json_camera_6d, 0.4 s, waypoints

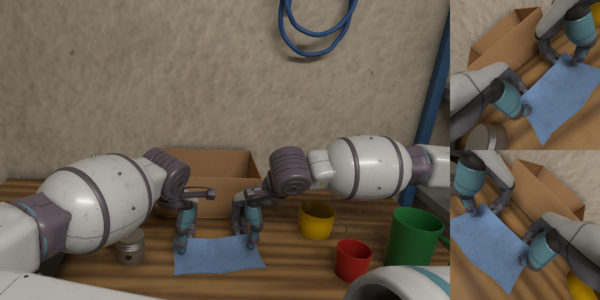R 53 225 945, -6 95 30, -46 -29 84, 29, tips 21 33 153, 30 82 154, 6 83 154. L -101 226 913, -5 96 29, -10 28 -95, 28, tips 21 -34 153, 30 -82 155, 6 -82 155. Camera 1447, 7 -93 -35
{"right": {"position": [0.053, 0.225, 0.945], "rotation": [-0.884, 0.088, -0.460, -0.464, -0.289, 0.837], "gripper": 0.029, "thumb": [0.021, 0.033, 0.153], "index": [0.030, 0.082, 0.154], "middle": [0.006, 0.083, 0.154]}, "left": {"position": [-0.101, 0.226, 0.913], "rotation": [0.994, 0.076, -0.082, -0.101, 0.284, -0.954], "gripper": 0.028, "thumb": [0.021, -0.034, 0.153], "index": [0.030, -0.082, 0.155], "middle": [0.006, -0.082, 0.155]}}

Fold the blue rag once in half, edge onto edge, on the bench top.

{"right": {"position": [0.055, 0.213, 0.940], "rotation": [-0.884, 0.097, -0.457, -0.463, -0.314, 0.829], "gripper": 0.042, "thumb": [0.021, 0.025, 0.153], "index": [0.030, 0.090, 0.154], "middle": [0.006, 0.090, 0.154]}, "left": {"position": [-0.100, 0.214, 0.908], "rotation": [0.993, 0.080, -0.082, -0.103, 0.313, -0.944], "gripper": 0.038, "thumb": [0.021, -0.028, 0.154], "index": [0.030, -0.088, 0.155], "middle": [0.006, -0.089, 0.155]}}
